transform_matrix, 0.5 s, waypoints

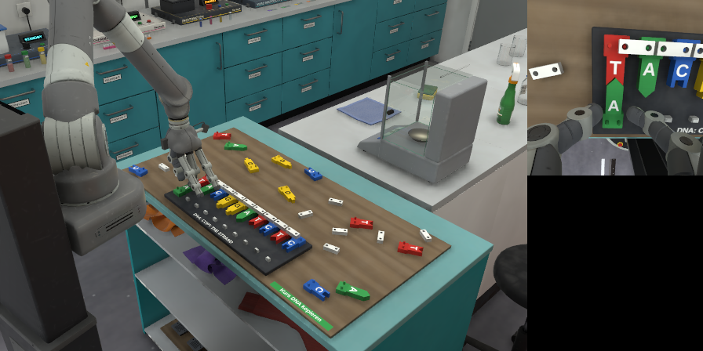R 490 159 71, -1 -6 -100, -18 -98 6, 30, tips 0 -28 176, 30 118 163, 0 25 178, -30 118 163. Base. Camera -447 -903 945, 66 53 -53, 63 -78 0
matrix: 0.984 -0.176 -0.010 0.490 -0.176 -0.983 -0.055 0.159 0.000 0.056 -0.998 0.071; gripper: 0.030; thumb: 0.000 -0.028 0.176; index: 0.030 0.118 0.163; middle: 0.000 0.025 0.178; ring: -0.030 0.118 0.163
base: 0.000 0.000 0.000

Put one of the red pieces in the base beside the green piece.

matrix: 0.981 0.192 0.008 0.524 0.192 -0.979 -0.062 0.074 -0.004 0.063 -0.998 0.102; index: 0.030 0.124 0.157; ring: -0.030 0.124 0.157
